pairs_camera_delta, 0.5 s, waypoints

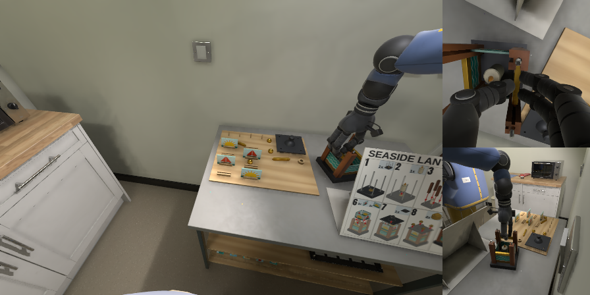R 481 11 696, 3 74 67, -99 13 -10, 4, tips 0 -13 176, 15 14 177, -15 13 178. Base. Camera 610, -1 -74 -68

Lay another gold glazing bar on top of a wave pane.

position x=+1 y=+18 z=+17 rotation rx=+0.7 ry=+1.1 rz=-1.4 grip=-4 thumb thumb_x=+0 thumb_y=+18 thumb_z=-8 index index_x=+0 index_y=-13 index_z=-6 middle middle_x=+0 middle_y=-15 middle_z=-6 | base forward=+0 left=+0 turn_left=+0.0
